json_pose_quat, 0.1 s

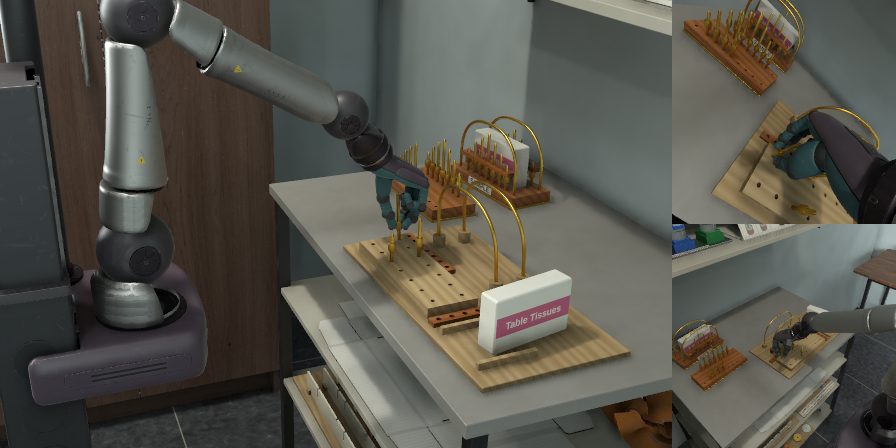R 508 38 63, 0 -1 -100, 99 14 0, 6, tips 15 36 125, 24 57 126, 7 56 126, -10 41 65, -21 39 59. Base. Camera -50 -1225 668, 30 86 -41, 94 -33 0
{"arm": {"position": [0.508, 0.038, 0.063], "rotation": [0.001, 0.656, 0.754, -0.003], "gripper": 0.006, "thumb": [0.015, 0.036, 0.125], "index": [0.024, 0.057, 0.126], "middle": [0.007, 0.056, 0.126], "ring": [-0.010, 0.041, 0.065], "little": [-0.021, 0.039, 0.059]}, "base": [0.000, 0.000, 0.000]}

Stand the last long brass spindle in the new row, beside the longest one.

{"arm": {"position": [0.509, 0.038, 0.075], "gripper": 0.000, "thumb": [0.016, 0.046, 0.122], "index": [0.023, 0.055, 0.125], "middle": [0.006, 0.051, 0.124], "ring": [-0.010, 0.041, 0.063], "little": [-0.020, 0.039, 0.057]}}
